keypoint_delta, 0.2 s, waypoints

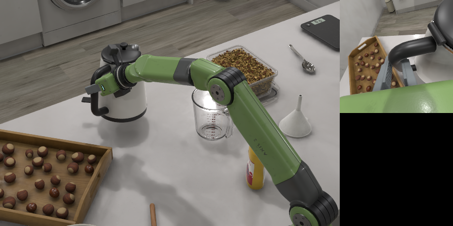R -231 942 1281, -72 57 41, 56 13 82, 22. Camera 1141, 0 63 78, 100 1 0

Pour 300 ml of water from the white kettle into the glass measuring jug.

R538472473510502516486498480
